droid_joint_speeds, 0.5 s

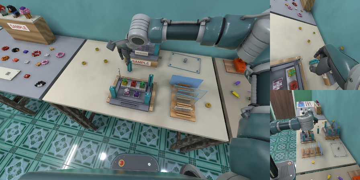R joints 102 26 -103 101 71 -53 49, 560 70 142, 0 -1 -100, 81 58 0, 21, tips 15 22 124, 15 72 126, 6 44 74, -10 41 66, -21 39 60. Torso joints 612. Base. Head 2 57. Camera 124 0 541, 55 2 -84, 4 -100 0

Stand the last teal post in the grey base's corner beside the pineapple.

[-0.23, -0.01, 0.12, -0.61, 0.72, 0.20, -1.47, 0.78, 0.000, 0.000, 0.000, 0.000, 0.000, 0.000, 0.000, 0.000, 0.000, 0.000, 0.000, 0.000, 0.000, 0.000, 0.000, 0.001, 0.000, 0.000, 0.000, 0.00, 0.00]
